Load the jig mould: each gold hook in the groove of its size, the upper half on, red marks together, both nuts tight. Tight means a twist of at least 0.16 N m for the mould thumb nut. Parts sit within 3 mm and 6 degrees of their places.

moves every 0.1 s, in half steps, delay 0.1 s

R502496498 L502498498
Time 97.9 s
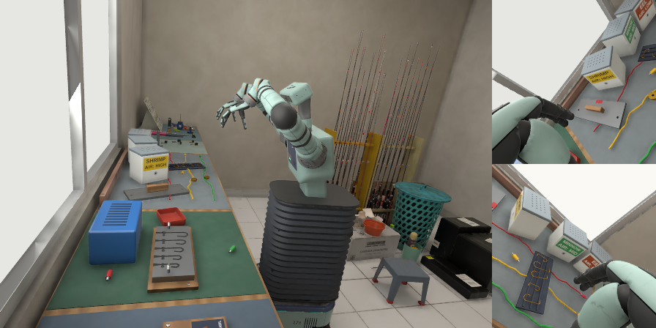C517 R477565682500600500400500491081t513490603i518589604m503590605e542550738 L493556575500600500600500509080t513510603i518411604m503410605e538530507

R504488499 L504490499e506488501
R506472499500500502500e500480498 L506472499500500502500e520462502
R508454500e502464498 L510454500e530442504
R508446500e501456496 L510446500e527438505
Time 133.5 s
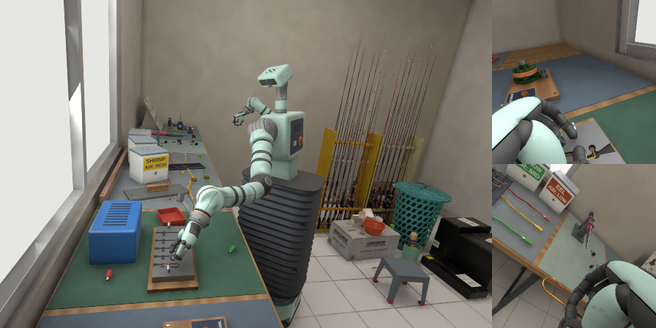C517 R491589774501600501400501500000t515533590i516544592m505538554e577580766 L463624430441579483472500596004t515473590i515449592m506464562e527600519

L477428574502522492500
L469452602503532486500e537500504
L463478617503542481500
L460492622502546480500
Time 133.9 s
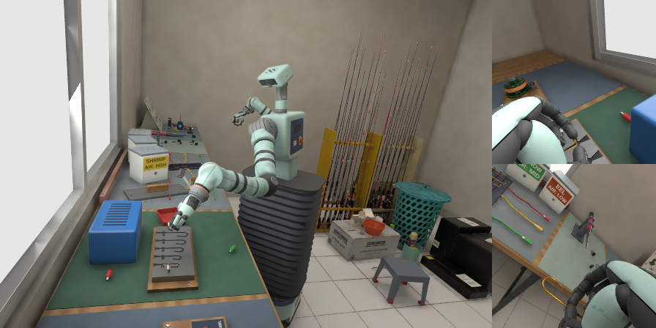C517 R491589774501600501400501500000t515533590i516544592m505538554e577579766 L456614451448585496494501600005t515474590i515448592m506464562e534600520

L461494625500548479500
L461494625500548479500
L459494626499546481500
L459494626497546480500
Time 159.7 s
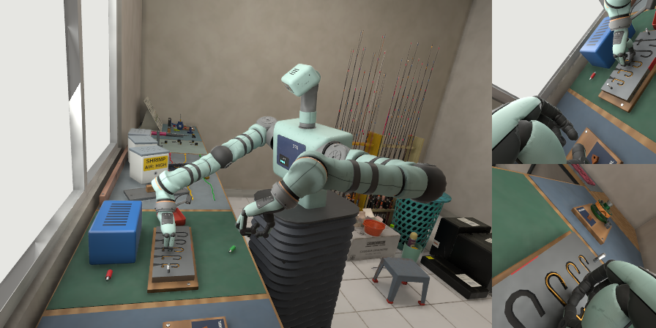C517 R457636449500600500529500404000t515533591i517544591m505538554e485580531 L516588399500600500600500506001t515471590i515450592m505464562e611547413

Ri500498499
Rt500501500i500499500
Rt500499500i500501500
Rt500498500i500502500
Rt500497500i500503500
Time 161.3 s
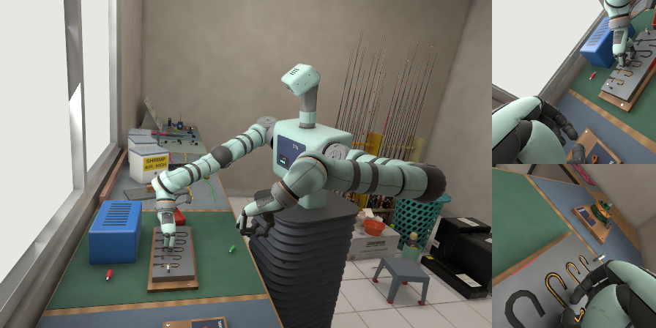C517 R457634449500600500529500404006t515526591i515552592m505537556e483581534 L516589399500600500600500506001t515471590i515450592m505464562e611547413

R503438534i500499500m500500505
R501452570498504500500
R500474604498508500500t500501500m500500502
R499490620500510498500
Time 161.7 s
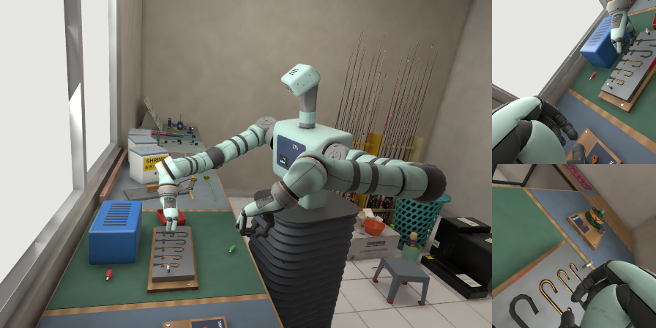C517 R457624459499600500527500404006t514526591i515552592m505537561e473591553 L516589399500600500600500506001t515471590i515450592m505464562e612547413

R499496620500514498500
R499498620500516498500
R499498620500518498500
R497496620502518498500
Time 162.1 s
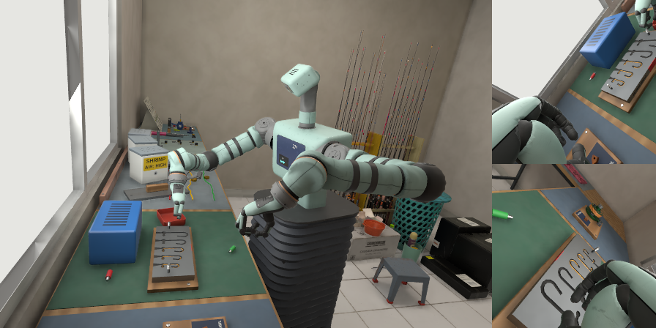C517 R457623485499600499516499401005t515526591i515552592m505536562e468600580 L516588399500600500600500506001t515471590i515450592m505464562e612547413

R497496620502518498500
R497498620500520498500
R497498618500520498500
R495498618502518498500
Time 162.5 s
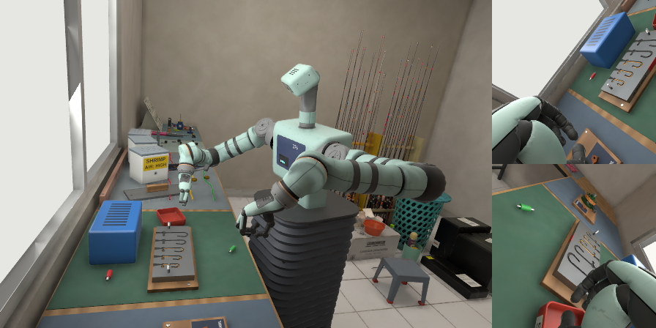C517 R457623511499600499501499400005t515526591i515552592m505536562e471600606 L516588399500600500600500506001t515471590i515450592m505464562e612547413

R493498620502518498500e536488609
R491498620500518500500e546484608
R489496617500518500500e552474604
R485496619500520500500e557468597
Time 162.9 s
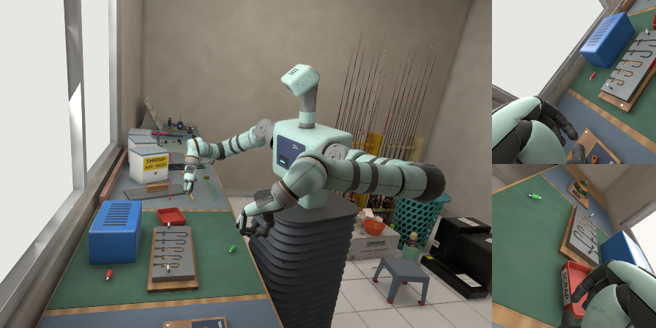C517 R455623537499600499488499401005t515526591i515552592m505536562e481596631 L516588399500600500600500506001t515471590i515450592m505464562e611547413

R483498619502520500500e563464591
R481498619502518500500e566464581
R479496619500518500500e571466572
R477498617500520500500e572474560
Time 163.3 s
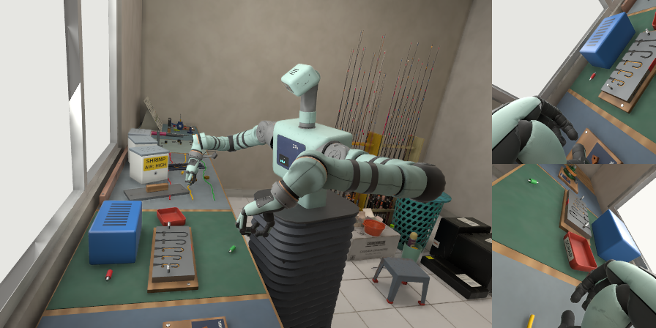C517 R452623563500600499474499403005t515526591i515552592m505536562e496589649 L516588399500600500600500506001t515471590i515450592m505464562e611547413

R475498618502520500500e569480547
R473498618502520500500e563488535
R469496618502520500500e556492526
R467496618502520502500
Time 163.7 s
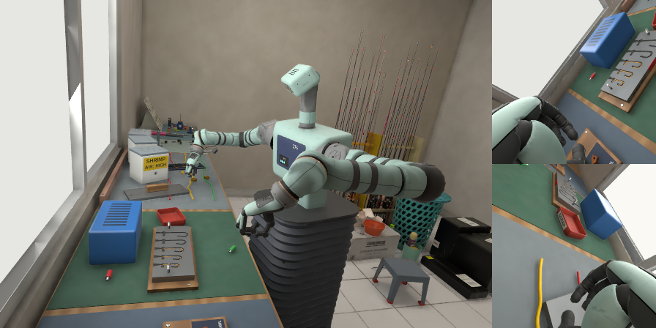C517 R447623588500600499460500408005t515526591i515552592m505536562e511586658 L516588399500600500600501506001t515471590i515450592m505464562e611547413

R465498618502520502500
R463498617502520502500
R461498617502520502500
R461498617502520500500
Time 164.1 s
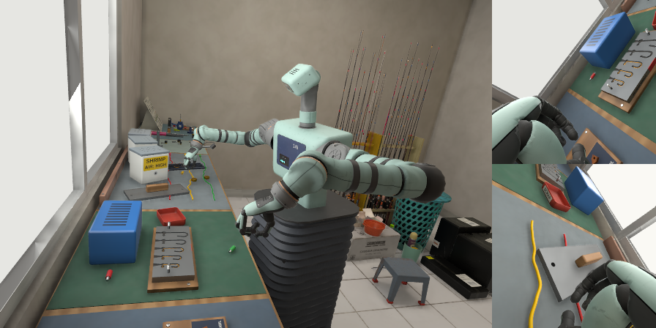C517 R439623612500600500448500415005t515526591i515552592m505536562e517585660 L516588399500600500600500506001t515471590i515450592m505464562e611547413

R463496617502520500500e498502500
R463496617502520502500e492502497
R463498617502520502500
R463496615502520502500
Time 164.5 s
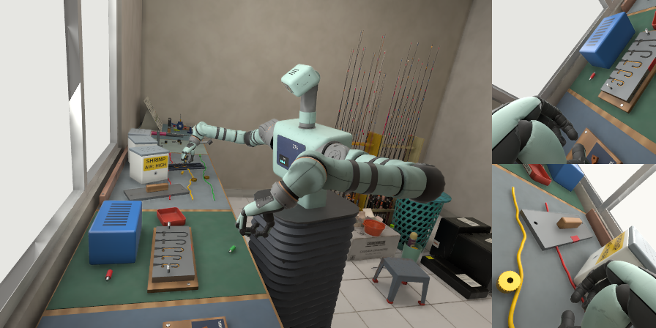C517 R431623637500600499436500423005t515526591i515552592m505536562e515584660 L516588399500600500600500506001t515471590i515450592m505464562e611547413

R463496615502518502500
R463498615502514502500
R466502608502510500500
R473518584
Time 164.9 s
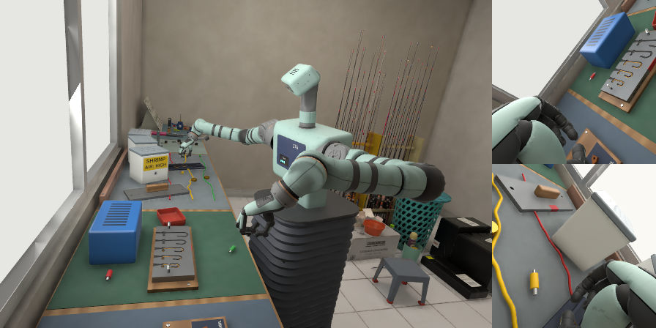C517 R423624662500600499428499430005t515526591i515552592m505536562e504581657 L516588399500600500600500506001t515471590i515450592m505464562e611547413

R484534557
R494534530
R501528510
R504514502
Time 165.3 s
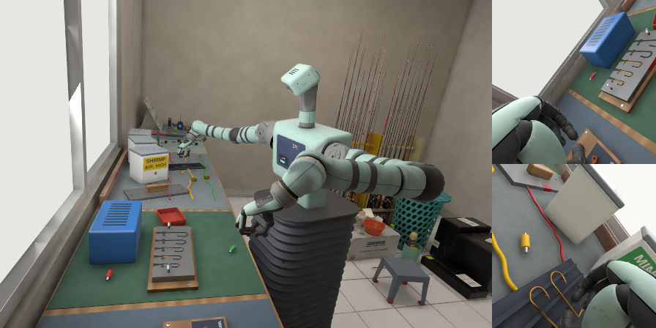C517 R419630672500600500427500431005t515526591i515552592m505536562e495582652 L516588399500600500600500506001t515471590i515450592m505464562e611547413

R502502500
hold
hold
hold
hold
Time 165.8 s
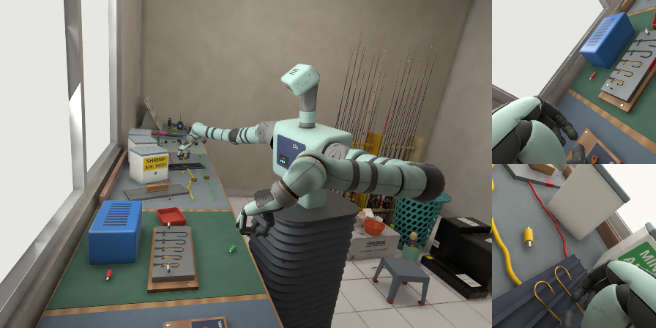C517 R419632672500600500427500431005t515526591i515552592m505536562e495582651 L516588399500600500600500506001t515471590i515450592m505464562e611547413

R502496498
R502496496
hold
hold
hold
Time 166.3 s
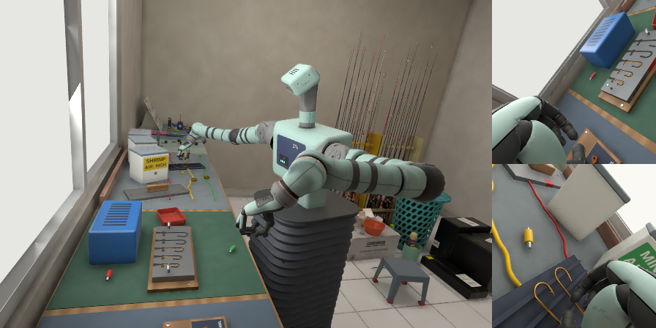C517 R419632671500600500427500431005t515526591i515552592m505536562e496582652 L516588399500600500600500506001t515471590i515450592m505464562e611547413

R504512500
R504526502
R504528502498502502500
R504524500
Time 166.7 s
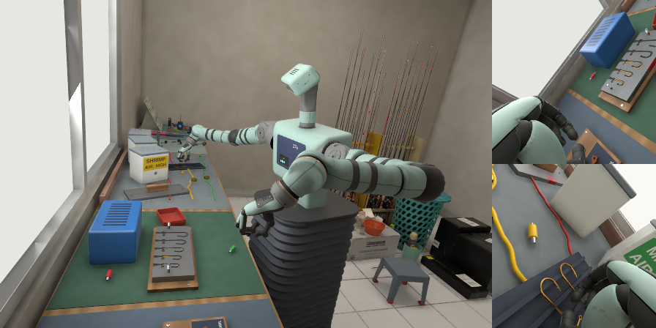C517 R420637671500600499427499432005t515526591i515552592m505536562e495584650 L516588399500600500600500506001t515471590i515450592m505464562e611547413

R504518500
R502510500
R502502500
hold
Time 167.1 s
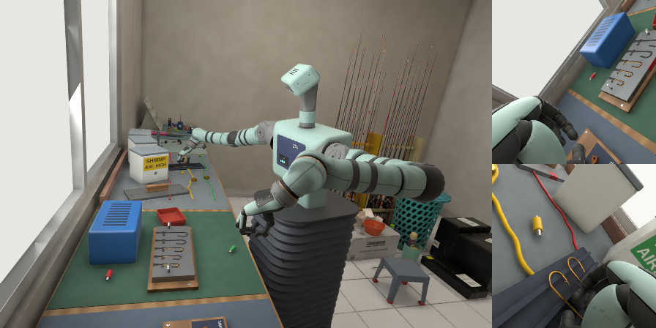C517 R420640672499600499427499432005t515526591i515552592m505536562e494585649 L516588399500600500600500506001t515471590i515450592m505464562e611547413

R502498500
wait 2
Rt500501500i500497500
Rt500504499i500495500
hold
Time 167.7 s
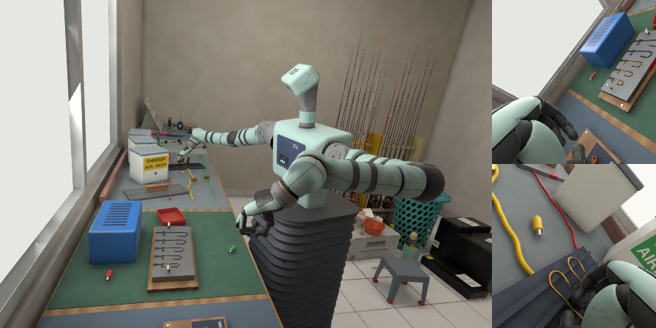C517 R420640672499600499427499432004t515527591i515550592m505536562e493585649 L516588399500600500600500506001t515471590i515450592m505464562e611547413

Rt500504500i501495500
Rt500503500i501495500
Rt500503500i501495499
Rt500504500
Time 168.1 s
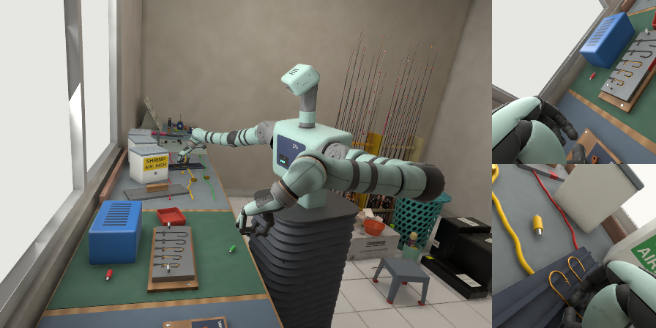C517 R420640672499600499427499432000t515531591i516544592m505536562e493585649 L516588399500600500600500506001t515471590i515450592m505464562e611547413

Rt500500499i500499499
Rt500502498i500498498m500500499
Ri500497498m500500497
Rt501503499
